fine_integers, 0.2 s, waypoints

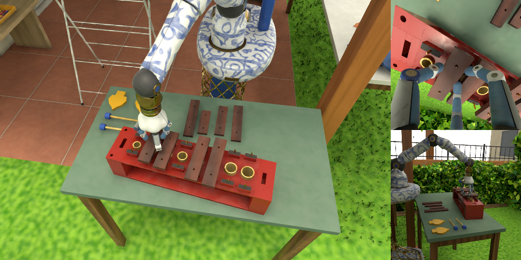R 586 -191 158, 0 -2 -100, 13 99 -2, 42, tips 0 -35 147, 21 16 145, -20 16 145. Base. Camera 1091 16 901, -60 -9 -79, -15 99 0
58605,-19132,15803,2008,31296,-306,4199,0,-3530,14675,2061,1581,14457,-2043,1564,14483,0,0,0

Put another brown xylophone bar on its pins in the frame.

58621,-19142,15941,2009,31289,-310,4857,0,-3925,14691,2306,1713,14467,-2297,1692,14496,32,22,0
